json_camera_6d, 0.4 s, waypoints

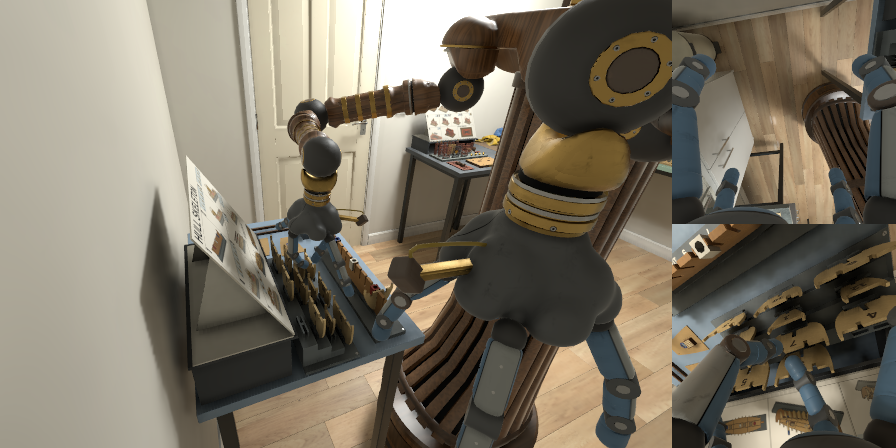R -66 91 814, -13 81 58, -76 30 -58, 11, tips 0 -16 179, 145 0 158, 0 15 179, -144 0 160. L 150 152 329, -4 87 49, -86 -28 42, 195, tips 0 110 179, 110 0 179, 0 -110 179, -110 0 179. Base. Camera 645, 4 -87 -49
{"right": {"position": [-0.066, 0.091, 0.814], "rotation": [0.643, 0.512, -0.570, -0.756, 0.300, -0.582], "gripper": 0.011, "thumb": [0.000, -0.016, 0.179], "index": [0.145, 0.000, 0.158], "middle": [0.000, 0.015, 0.179], "ring": [-0.144, 0.000, 0.160]}, "left": {"position": [0.150, 0.152, 0.329], "rotation": [-0.500, 0.402, -0.767, -0.865, -0.275, 0.420], "gripper": 0.195, "thumb": [0.000, 0.110, 0.179], "index": [0.110, 0.000, 0.179], "middle": [0.000, -0.110, 0.179], "ring": [-0.110, 0.000, 0.179]}, "base": [0.000, 0.000, 0.000]}

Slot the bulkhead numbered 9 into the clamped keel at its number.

{"right": {"position": [-0.130, 0.069, 0.821], "rotation": [0.408, 0.586, -0.700, -0.907, 0.175, -0.383], "gripper": 0.011, "thumb": [0.000, -0.016, 0.179], "index": [0.146, 0.000, 0.158], "middle": [0.000, 0.016, 0.179], "ring": [-0.147, 0.000, 0.156]}, "left": {"position": [0.150, 0.152, 0.330], "rotation": [-0.500, 0.402, -0.767, -0.865, -0.275, 0.420], "gripper": 0.195, "thumb": [0.000, 0.110, 0.179], "index": [0.110, 0.000, 0.179], "middle": [0.000, -0.110, 0.179], "ring": [-0.110, 0.000, 0.179]}, "base": [0.000, 0.000, 0.000]}
